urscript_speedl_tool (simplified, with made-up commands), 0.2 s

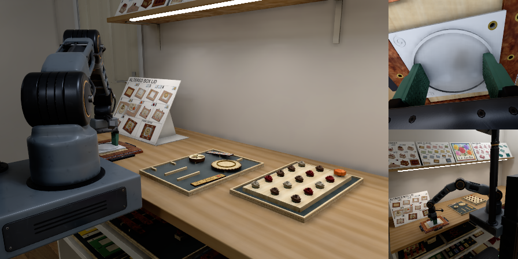R -360 334 1221, -2 100 -2, -74 -3 -67, 77. Base. Camera 1165, 0 22 97, 100 1 0

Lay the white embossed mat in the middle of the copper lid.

speedl(in_tool([-0.001, -0.008, 0.004, 0.03, 0.00, -0.02]), a=5)
rq_move(38)
set_base([0.000, 0.000, 0.00])
